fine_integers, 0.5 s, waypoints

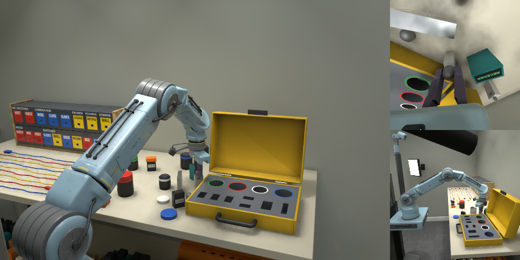R 703 -43 65, 0 0 -100, 71 70 0, 21. Base. Camera -336 -465 544, 89 37 -27, 38 -93 -2
70328,-4292,6518,12135,28939,-9,2065,0,0,0

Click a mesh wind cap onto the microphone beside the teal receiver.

70293,-4291,4532,12131,28945,-3,0,-8,-1,0
